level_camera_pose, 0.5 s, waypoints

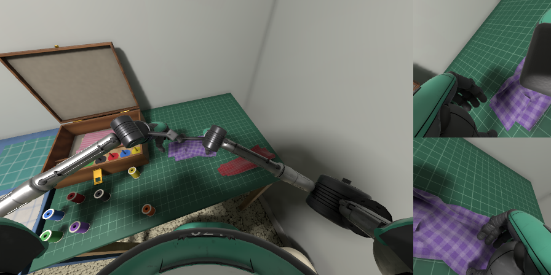R 4 513 347, -2 100 -1, 0 1 100, 45, tips 15 17 125, 21 77 125, 4 77 125, -12 78 121, -28 79 110. L -167 452 322, 1 100 0, -9 1 -100, 45, tips 15 -17 124, 21 -77 125, 4 -77 125, -12 -77 121, -28 -79 109. Base. Head 0 48. Camera 550, 0 79 61, 100 0 0
R501628337498600499500501600045t500500500i500500500m500500500r500500500l500500500 L458613331501600500491501400045t500500500i500500500m500500500r500500500l500500500 B500500500 E500500

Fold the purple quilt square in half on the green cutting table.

R500634338498600499504501600045 L458613331501600500491501400044
